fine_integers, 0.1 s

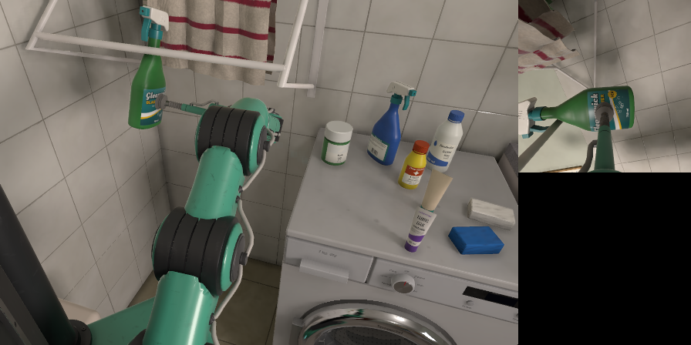R 248 591 1098, -72 69 10, -23 -10 -97, 0. Camera 59 -194 1450, 43 69 -58, 86 -50 4
24830,59093,109827,-14625,-4355,8410,0

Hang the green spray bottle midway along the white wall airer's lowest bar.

24437,58457,109137,-14816,-4560,8218,0
